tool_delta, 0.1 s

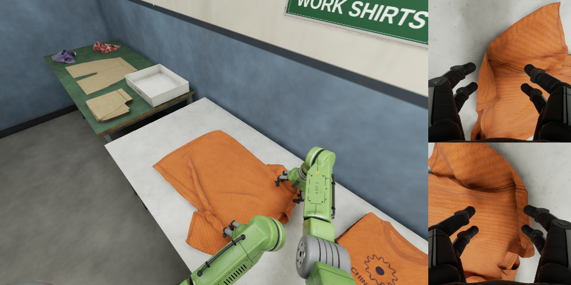R 324 758 451, -11 98 15, 66 18 -73, 75, tips 19 -46 146, 18 46 146, -18 46 146, -18 -46 146. L 82 758 236, -19 96 21, -64 -28 72, 76, tips 18 46 147, 18 -46 147, -18 -46 146, -18 46 146. Base. Head 0 46. Camera 831, 0 72 70, 100 0 0

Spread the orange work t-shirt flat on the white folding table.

R488500500495499500501t500500500i500500500m500500500r500500500 L481502501509500500501t500500500i500500500m500500500r500500500 B500500500
